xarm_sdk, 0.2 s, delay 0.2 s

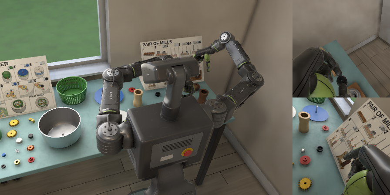R 480 -418 219, -18 18 -97, 71 70 0, 72, tips 15 -12 123, 16 106 124, 6 44 74, -10 40 66, -21 39 59. L 306 -251 176, -37 7 -93, 17 99 0, 8, tips 17 -30 107, 18 -62 108, 6 -44 66, -10 -42 58, -22 -41 53. Base. Camera -544 342 1079, 68 -30 -67, -35 -94 6
right.set_servo_cartesian([480.2, -418.5, 219.1, -179.8, -14.9, 134.7])
right.set_gripper_position(634)
right.move_thumb(15.1, -12.1, 123.0)
right.move_index(15.6, 105.5, 123.7)
right.move_middle(6.2, 43.5, 74.2)
right.move_ring(-9.7, 40.5, 66.1)
right.move_little(-21.2, 39.1, 59.5)
left.set_servo_cartesian([306.5, -251.2, 176.0, 179.8, -22.3, 170.4])
left.set_gripper_position(68)
left.move_thumb(17.1, -30.2, 107.0)
left.move_index(17.8, -61.5, 108.1)
left.move_middle(6.4, -44.2, 66.0)
left.move_ring(-10.0, -41.7, 58.4)
left.move_little(-21.8, -40.9, 53.0)
base.move(0.0, 0.0, 0.0)

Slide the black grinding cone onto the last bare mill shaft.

right.set_servo_cartesian([480.1, -418.4, 219.2, -179.8, -14.9, 134.7])
right.set_gripper_position(635)
right.move_thumb(15.2, -12.2, 123.0)
right.move_index(14.9, 105.2, 124.2)
right.move_middle(6.2, 43.3, 73.9)
right.move_ring(-9.8, 40.4, 65.3)
right.move_little(-21.0, 39.1, 59.5)
left.set_servo_cartesian([305.7, -250.4, 167.2, 179.8, -22.3, 170.4])
left.set_gripper_position(35)
left.move_thumb(16.2, -31.7, 105.7)
left.move_index(18.6, -56.8, 105.6)
left.move_middle(6.4, -44.2, 66.1)
left.move_ring(-10.0, -41.7, 59.4)
left.move_little(-21.5, -40.9, 53.1)
